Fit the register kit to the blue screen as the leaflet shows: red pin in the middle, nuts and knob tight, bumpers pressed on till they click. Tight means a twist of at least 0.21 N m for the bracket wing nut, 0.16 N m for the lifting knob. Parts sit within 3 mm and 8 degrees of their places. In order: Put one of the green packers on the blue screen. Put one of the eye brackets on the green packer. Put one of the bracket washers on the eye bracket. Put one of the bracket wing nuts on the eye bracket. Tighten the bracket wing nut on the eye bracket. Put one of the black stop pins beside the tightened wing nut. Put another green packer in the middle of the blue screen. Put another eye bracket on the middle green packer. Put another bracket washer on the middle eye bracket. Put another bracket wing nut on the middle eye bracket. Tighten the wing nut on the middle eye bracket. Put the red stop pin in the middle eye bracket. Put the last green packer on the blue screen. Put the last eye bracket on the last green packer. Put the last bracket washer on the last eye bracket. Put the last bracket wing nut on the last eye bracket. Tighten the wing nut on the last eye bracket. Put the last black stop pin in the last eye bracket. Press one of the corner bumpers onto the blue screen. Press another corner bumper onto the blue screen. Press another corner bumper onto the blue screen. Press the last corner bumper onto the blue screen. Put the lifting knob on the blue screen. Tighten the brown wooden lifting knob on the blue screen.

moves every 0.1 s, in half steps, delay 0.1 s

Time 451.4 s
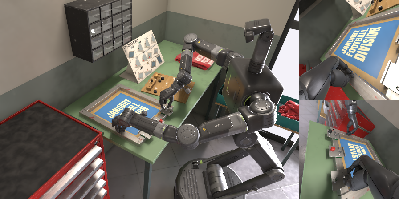C538 R538729521500600500405500469007t515531625i515562625m506543574r490540566l479539560e577655602 L475736474498600501547501412000t513452621i521455623m505451624r488449622l472412610e553683416

R496514499500538500500
R496506499500556500500
R496502497500566500500e454520452
R496500497500570498500
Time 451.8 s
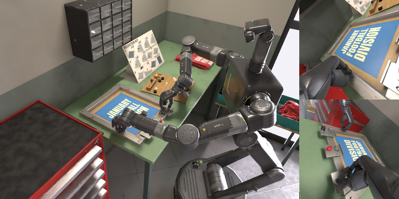C538 R538732521500600500400500491007t515531625i515562625m506543574r490540566l479539560e573659598 L475736474498600500547501412000t513452621i521455623m505451624r488449622l472412610e553683416

R496500499500570498500
R496500499500570498500
R496502499502570500500t502501500e460522443
R496500499502570500500
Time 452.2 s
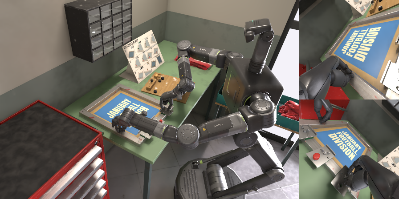C538 R538732521500600499407500536008t514531625i515563625m506543574r490540566l479539560e565663589 L475736474498600501547501412000t513452621i521455623m505451624r488449622l472412610e553683416

R496500499502570498500t503501500e466512444
R496500499500566498500e468490445
R496500499500544500500t503501499
R496500499
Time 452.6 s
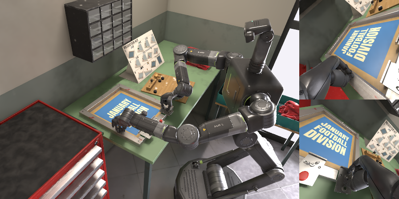C538 R538732521500600500432500573007t514531625i515563625m506544574r490540566l479539560e558665578 L475736474498600501547501412000t513452621i521455623m505451624r488449622l472412610e552683416

hold
R496500499500500498500t503501500
hold
R496500499
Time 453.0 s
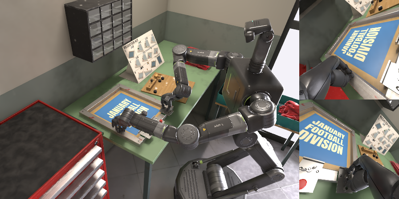C538 R538732521500600500438500579008t515531624i515563625m506544574r490540566l479539560e557664576 L475736474498600501547501412000t513452621i521455623m505451624r488449622l472412610e553683416

R496498501500492500500
R498492502500478500500
R497486504500456500500e514472531
R498480502500436500500e522458545
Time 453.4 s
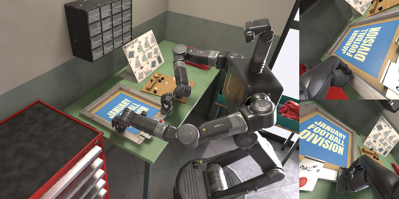C538 R538731521500600500434500575008t516530624i515563625m506543574r490540566l479539560e557664577 L475736474498600501547501412000t513452621i521455623m505451624r488449622l472412610e553683416

R498480502500418500500e535454560
R498484502500408498500t499500500e549460573
R498492502500404498500t498500500e561470583
R498496500500402500500e566474578
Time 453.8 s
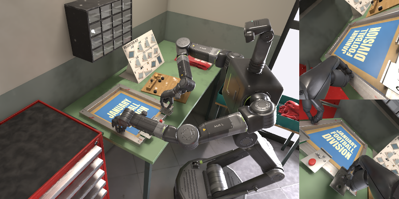C538 R538727521500600500406500534007t517531624i515563625m506543574r490540566l479539560e563656588 L475736474498600501547501412000t513452621i521455623m505451624r488449622l472412610e553683416

R498500500498402500500
R496500499498402500500
R496502501498402498500e556466548
R498502502498404498500
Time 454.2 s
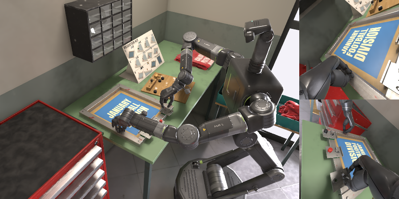C538 R538727521500600501404500471007t515531624i515563625m506543574r490540566l479539560e576651601 L475736474498600501547501412000t513452621i521455623m505451624r488449622l472412610e552683416

R496500499498414500500
R494498499498436500500e502444492
R494498499498454500500
R496500499498462500500
